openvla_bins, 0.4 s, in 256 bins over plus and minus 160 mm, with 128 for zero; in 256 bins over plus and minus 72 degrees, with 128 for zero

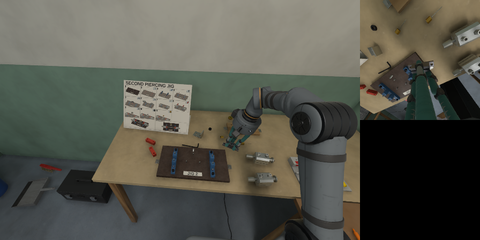R 255 122 782, -14 68 72, 99 10 10, 28. Base. Camera 714, 0 -75 -66

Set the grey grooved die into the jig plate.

43 141 109 128 109 111 1 128 128 128
